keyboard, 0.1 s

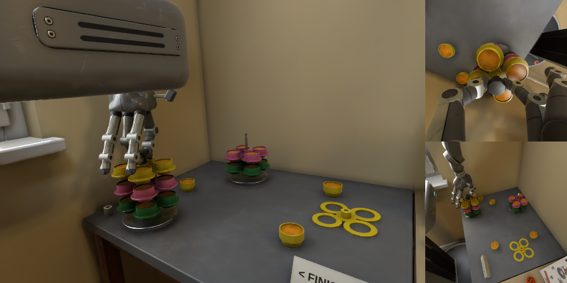R -185 150 600, 0 100 0, -24 0 -97, 21, tips 0 -25 175, 30 103 173, 0 20 177, -30 105 172. Camera 324, -2 22 98, 100 8 0

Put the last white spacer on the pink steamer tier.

> d1 r1 x15 ring 0 1 -1
